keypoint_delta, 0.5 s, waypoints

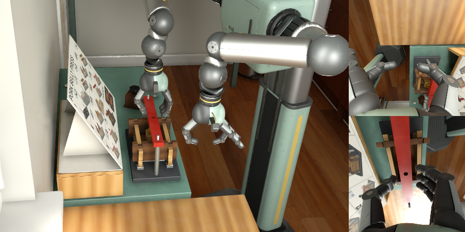R -16 887 1383, 4 100 0, 99 -4 15, 42, tips 0 -31 145, 23 29 147, 0 29 147, -23 29 147. L 142 856 1165, 0 100 0, -100 0 -7, 41, tips 0 30 129, 23 -102 129, 0 -29 131, -23 -100 131. Base. Camera 1078, 3 55 84, 100 -6 0

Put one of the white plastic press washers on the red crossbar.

R500500500418503488582497513t500457501i500569487m500544500r500569487 L500500500495500500504500500t500500500i500500500m500500500r500497497 B500500500
